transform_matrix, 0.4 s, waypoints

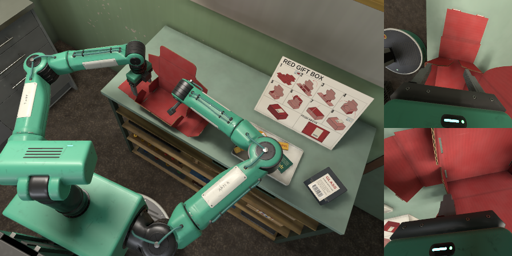R 645 -102 85, 44 -2 -90, 17 98 7, 0. L 606 128 103, 0 0 -100, 98 -20 0, 83. Base. Camera 32 -320 1060, 44 15 -88, 41 -91 5
right matrix: -0.880 0.173 0.442 0.645 0.184 0.983 -0.018 -0.102 -0.438 0.066 -0.897 0.085; gripper: 0.000
left matrix: 0.197 0.980 0.003 0.606 0.980 -0.197 0.004 0.128 0.005 0.002 -1.000 0.103; gripper: 0.083
base: 0.000 0.000 0.000

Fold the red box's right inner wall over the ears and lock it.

right matrix: -0.883 0.174 0.436 0.648 0.183 0.983 -0.021 -0.103 -0.432 0.061 -0.900 0.079
left matrix: 0.205 0.979 0.003 0.628 0.979 -0.205 0.004 0.126 0.004 0.002 -1.000 0.084
